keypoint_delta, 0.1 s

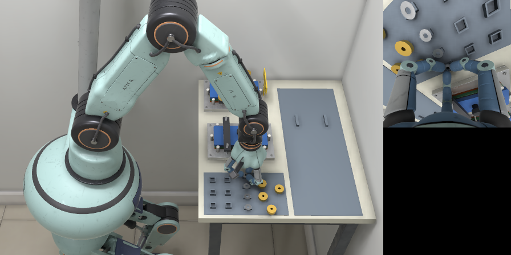R 149 1198 827, 1 100 0, -50 0 87, 12, tips 0 -13 132, 13 7 132, -12 6 132. Base. Camera 1209, 0 77 64, 100 1 0

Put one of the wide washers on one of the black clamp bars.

R497472509494501510506501490t500503498i494497497m505498497 B500500500
